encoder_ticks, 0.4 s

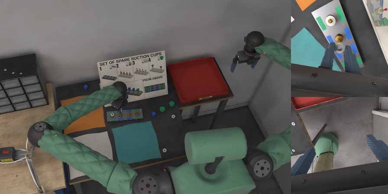R joints 132 74 -114 120 -72 99 -135, 600 -434 1269, 0 0 -100, 0 -100 0, 110. L joints 91 51 -105 113 84 -76 107, 705 222 940, 0 -1 -100, 70 -71 1, 21. Torso joints 732. Base. Camera -329 409 2602, 54 -18 -82, -26 -96 4
3554,2890,748,3410,1225,3172,508,110,3080,2624,850,3331,3007,1188,3270,21,732,0,0,2048

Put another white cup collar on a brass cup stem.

3554,2890,748,3410,1226,3172,509,110,3077,2624,849,3331,3004,1190,3270,0,732,0,0,2048
